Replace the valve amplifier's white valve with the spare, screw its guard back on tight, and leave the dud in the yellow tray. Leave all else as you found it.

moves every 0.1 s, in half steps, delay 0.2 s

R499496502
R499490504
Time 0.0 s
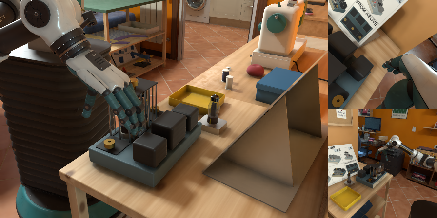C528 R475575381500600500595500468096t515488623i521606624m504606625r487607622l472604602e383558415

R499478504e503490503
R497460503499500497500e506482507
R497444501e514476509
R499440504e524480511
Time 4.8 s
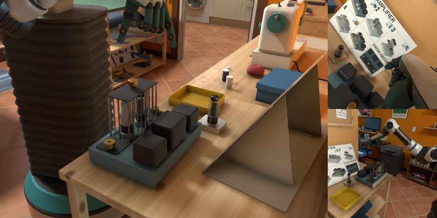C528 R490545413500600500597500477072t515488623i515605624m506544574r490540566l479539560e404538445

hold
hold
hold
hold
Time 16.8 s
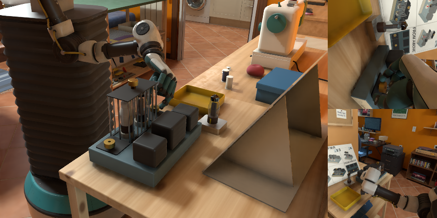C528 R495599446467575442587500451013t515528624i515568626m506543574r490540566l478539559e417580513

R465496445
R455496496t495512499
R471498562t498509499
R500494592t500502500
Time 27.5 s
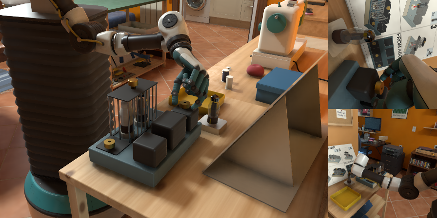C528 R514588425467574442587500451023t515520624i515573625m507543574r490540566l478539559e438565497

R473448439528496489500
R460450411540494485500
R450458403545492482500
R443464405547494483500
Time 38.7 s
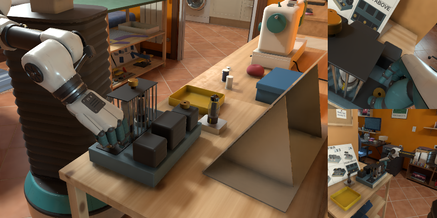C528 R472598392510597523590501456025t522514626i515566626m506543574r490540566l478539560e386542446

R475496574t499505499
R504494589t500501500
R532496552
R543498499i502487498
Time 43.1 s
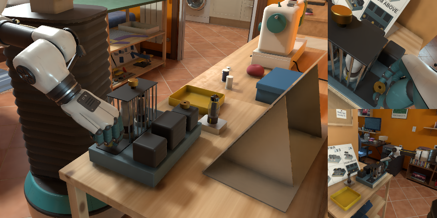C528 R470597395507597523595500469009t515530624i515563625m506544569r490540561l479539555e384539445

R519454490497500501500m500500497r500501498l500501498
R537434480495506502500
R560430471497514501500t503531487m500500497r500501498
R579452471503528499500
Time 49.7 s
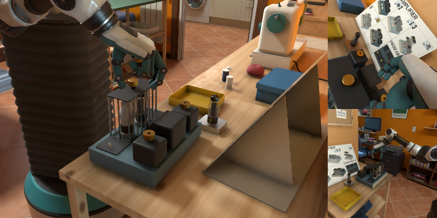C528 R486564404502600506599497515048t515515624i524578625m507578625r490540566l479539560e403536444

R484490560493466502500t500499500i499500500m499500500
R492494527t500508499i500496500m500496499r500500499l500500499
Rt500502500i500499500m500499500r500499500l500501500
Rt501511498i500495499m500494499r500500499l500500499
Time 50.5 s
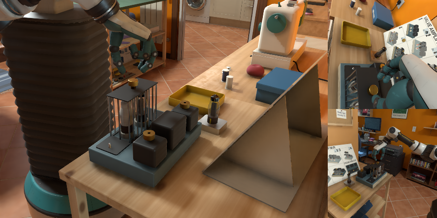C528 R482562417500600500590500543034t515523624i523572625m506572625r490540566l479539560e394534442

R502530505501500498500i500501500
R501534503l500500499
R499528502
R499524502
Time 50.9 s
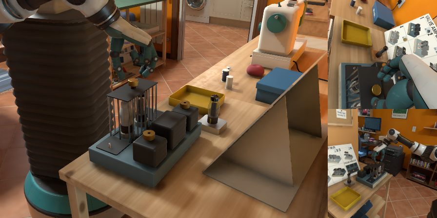C528 R482566418500600501590500543039t515520624i524574625m506574625r490540567l479539560e394535443

R499520504
R499512504
hold
hold
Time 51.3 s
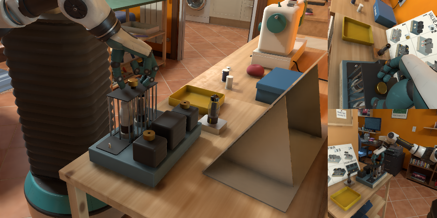C528 R482571418500600501590499543040t515520624i524574625m506574625r490540567l478539559e394538444

Rt500504500i500495500m500495500
hold
Rt500504500m500495500
Rt500504500i500495500m500495500
Rm500495500
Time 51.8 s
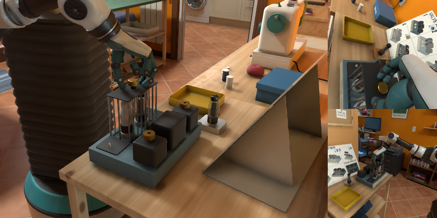C528 R482572418500600500590499543034t515521624i524571625m506571625r490540567l478539559e393538444

Rt500504500i500495500m500495500
Rt500504500i500495500m500495500
Rt500504500i500495500m500495500
Rt500505500i500495500m500495500
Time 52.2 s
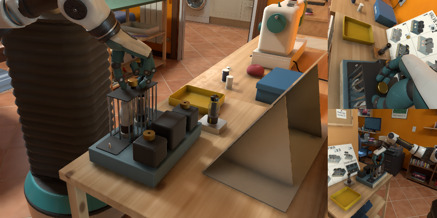C528 R482572418500600500590500543026t515524624i524566625m506565625r490540567l478539559e393538444

Rt500505500i500495500m500500499
R499498502t499500500i500495500
Rt500505499i500498499m500497499r500500499
Rt501511497i499496498m500492498r500500497l501500498
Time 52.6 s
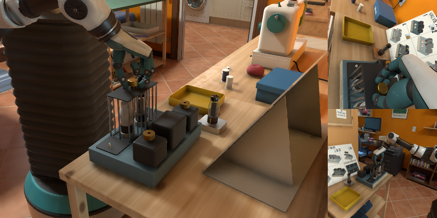C528 R482572418500600500590499543019t515527625i524561626m506562626r490540567l478539559e393538444

Rt502519495i498493497m500490497
R499496502t501514496i498494498m500493497r500500497l501501497
R499484502m499493497r500500497
R499468502t501514496i499493498m499492497r500500497l501500498
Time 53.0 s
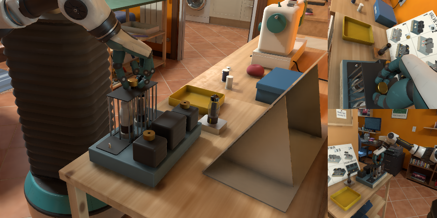C528 R482572418500600500590500543016t515529624i524560625m507561625r490540564l479539558e394538444

R499444502t501515496r500500497l500500498
R499424504t501517495i499492497m500491496r500500497l500500498
R499410502i498492497m500490496l500500498
R498408499t501518494r500501497l500501498
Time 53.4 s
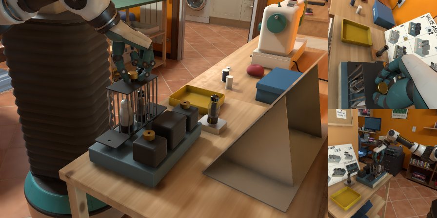C528 R482565417500600501590499543016t515529624i524559625m506561625r490540561l479540555e394536443

R498412493500506500500l500501498
R499424485501514503500
R500444466501532503500i499492497r499501499l500501499
R502464449502546501500
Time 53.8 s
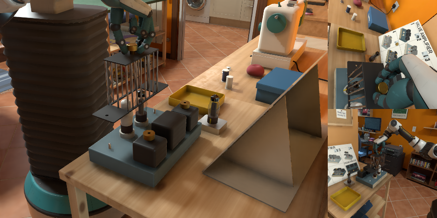C528 R482548416500600500591500541015t515530624i523559625m506561625r490541558l479541552e397530441

R501478439502554501500
R502486437500556500500r500501499
R504494437500558500500
R504498437499558497500
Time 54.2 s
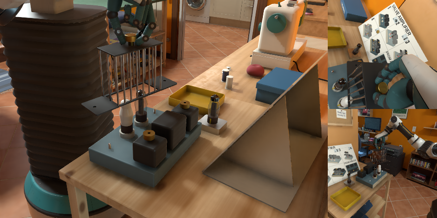C528 R483542405500600503599500510015t515530624i524559625m507561625r490541557l478542551e400528441

R503504439499556497500
R503508439499556497500
R504514442498558499500
R504520442498558499500
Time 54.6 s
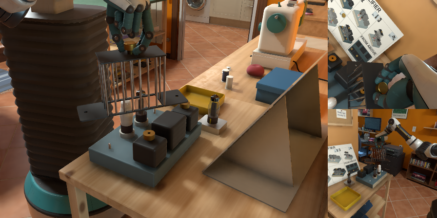C528 R484543392502600503596499471015t515530624i524559625m507561625r490542556l478542551e404530442

R504524444498556499500
R504530444498556499500
R505536446497558501500
R505540451497556503500
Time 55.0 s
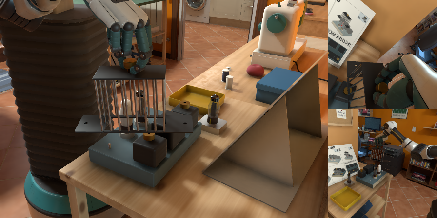C528 R485548380503600502577499436015t515530624i524559625m507561625r490542556l478542551e412533445

R504546459496552505500
R505552468498542506500
R504564484499526504500
R503568497
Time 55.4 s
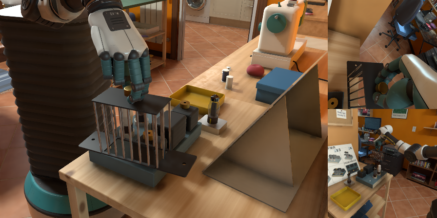C528 R487557369502600501548500412015t515530624i524559625m507561625r490542556l478542551e425533450

R499548504t501517495m499489495r500501499
hold
hold
hold
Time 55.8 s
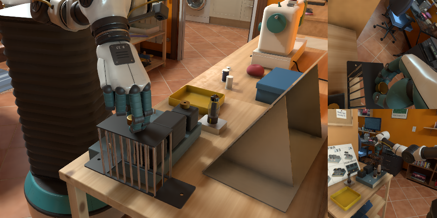C528 R488569368501600501541500409015t515530624i524559625m506561625r490543556l478542551e429534453

R499510504497498503500
R499528504498498506500
R499542504498500506500
R499540504
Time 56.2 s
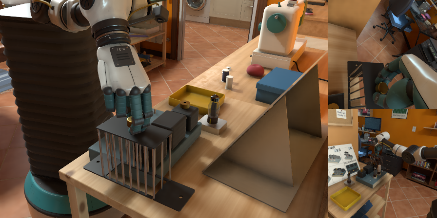C528 R487571368499600499542500409015t515529624i524559625m506560625r490543556l478542551e429535454

R498536506
R496524505
R497516503
R497510503
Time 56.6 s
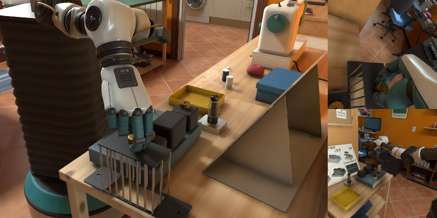C528 R488580368497600499542500409015t515529624i524559625m506560625r490543556l478542551e431536455

hold
R498496506
hold
hold
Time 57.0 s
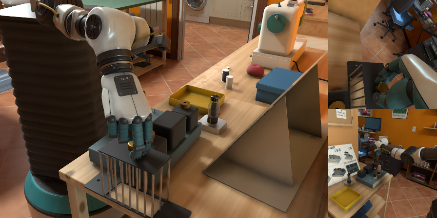C528 R488583367498600499542500409015t515529624i524559625m506560625r490543556l478542551e431537456

Ri499493498
R497496503t501509498i499497499m500495498
Rt499500500i499500500m500499500
Rt500498500i500502500m500502500
Rt500496500i500504500m500504500
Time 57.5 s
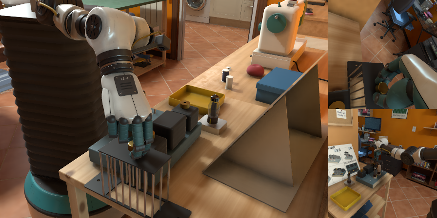C528 R488583367498600499542500409016t515529624i524559625m506561625r490543556l478542551e431537456

Rt500490500i500512500m500512500r500499502l500499502
Rt500488500i500515500m500515499r500497503l500498504
Ri500510500m500511499r500498506l500499503
Rt500496500m500503500r500499504l501498503
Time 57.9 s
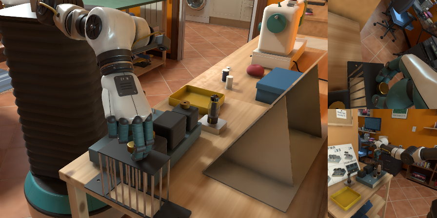C528 R488583367498600499542500409031t515522624i524567625m506569626r490542557l478541552e431536456

Rt500502500i500501500l501498503
Rr500501504
Rt500503500m500499500l500500502
Rt500502500r500500502
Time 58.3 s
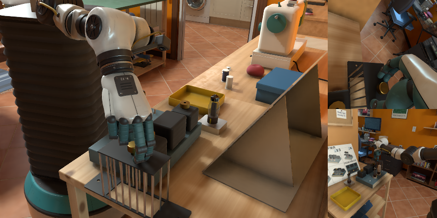C528 R488583367498600499542500409043t515517624i524574625m506575625r490540562l479538557e431536456

Rt500502500r500500502l500501501
Rr500499501l501500501
Rl501500501
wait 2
R495470507t500495500i500505500m500505500
R492448510501498496500t500494500
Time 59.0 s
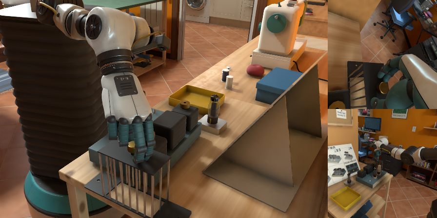C528 R488583367497600499542500409040t515519625i524575625m506575625r490540566l479539559e431536456

R484440515509492486500t500495500m500504500
R475452523520484475500t500498500i500501500
R467466531527480467500
R466478541532478465500
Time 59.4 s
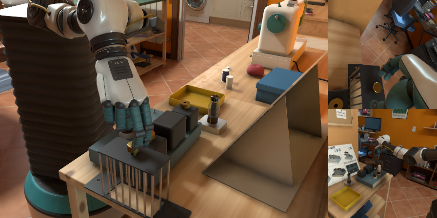C528 R486575369503600503545501411050t515514625i524579625m506579625r490540566l479539559e426538454

R466492551537478464500
R467500556537480464500
R466510558535482464500
R468516558534484466500
